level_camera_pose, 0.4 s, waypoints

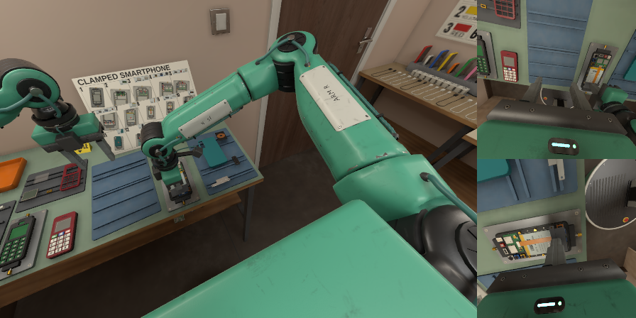R -202 508 328, 0 100 0, 43 0 -90, 0. L -379 358 314, 0 100 0, 90 0 43, 58. Base. Camera 552, 0 75 66, 100 0 0
R449627332500600500543500410000 L405590328500600500590500543058 B500500500

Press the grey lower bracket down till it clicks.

R449630332500600501543501409000
